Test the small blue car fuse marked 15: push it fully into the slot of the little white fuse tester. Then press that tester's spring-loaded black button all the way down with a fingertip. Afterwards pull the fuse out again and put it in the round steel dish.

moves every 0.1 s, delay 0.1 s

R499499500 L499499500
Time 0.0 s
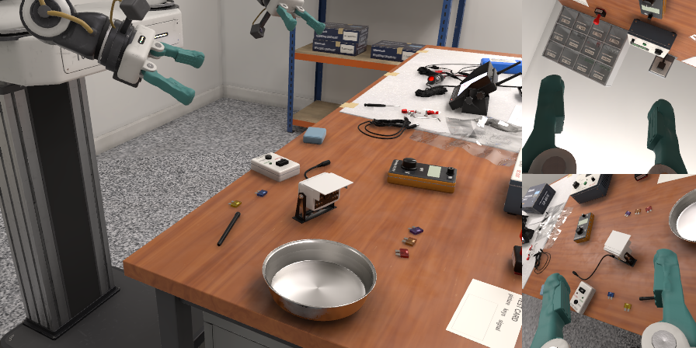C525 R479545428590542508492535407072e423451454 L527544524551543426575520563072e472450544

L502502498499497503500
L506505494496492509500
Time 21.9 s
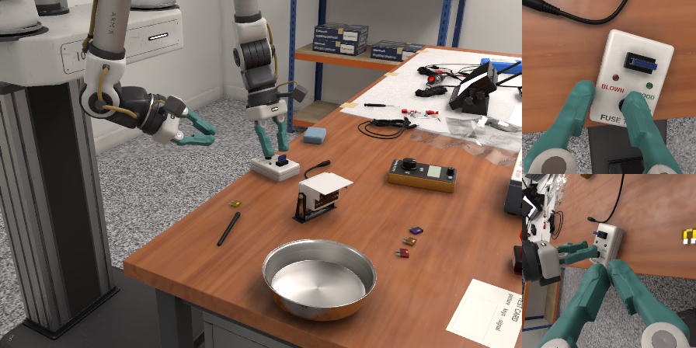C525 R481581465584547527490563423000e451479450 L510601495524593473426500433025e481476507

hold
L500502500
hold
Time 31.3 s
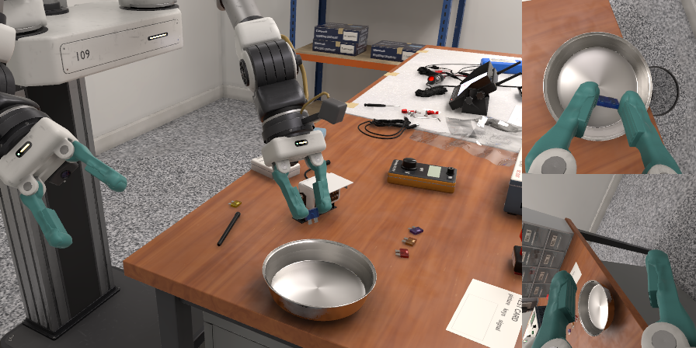C525 R460560359570547447431562464061e425469428 L518580395527579445410500456018e476512492

R500523501e501525499 L499522502e500526500
R500527501e502528497 L500528501e499531499
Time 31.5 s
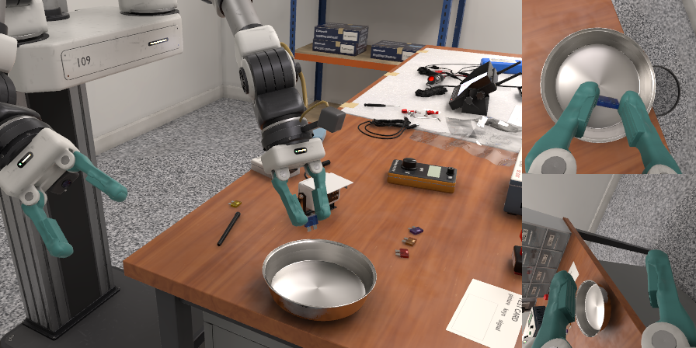C525 R460565359570547447431562464061e425473428 L518585395527579445410500456018e476516492

R500527502e502528497 L500527502e499530499
R499524502e501526498 L499524502e499527500
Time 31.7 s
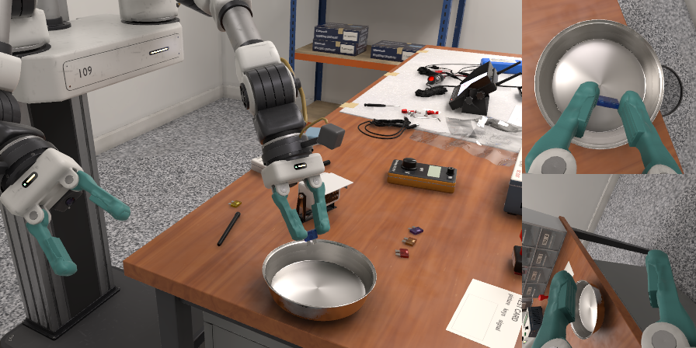C525 R460572359571547447431562464061e425479428 L518592395527579445410500456018e476522492

R500520502e500522500 L499519502e500522500
R500519501e500523500 L499520502e500523500
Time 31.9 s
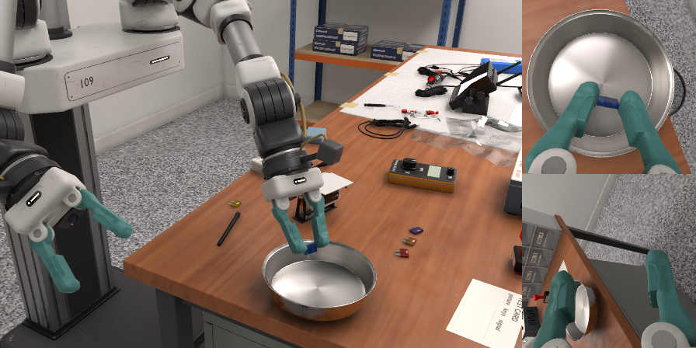C525 R460575359571547447431562464061e425483428 L518595395527579445410500456018e476526492

R500519501e499523501 L499519502e500523500
R499515501e498519502 L499515502e501519500
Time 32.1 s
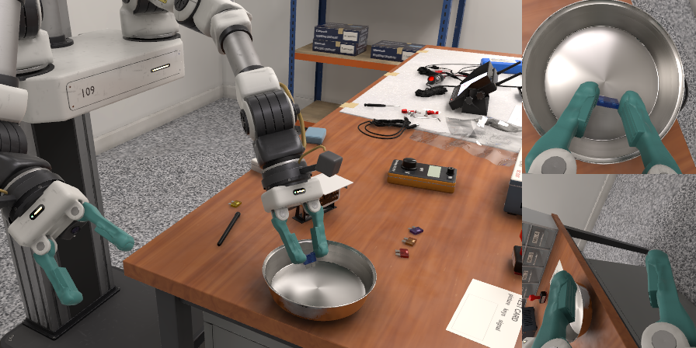C525 R460579359571547447431562464061e425487428 L518599395527579445410500456018e476530492

hold
hold
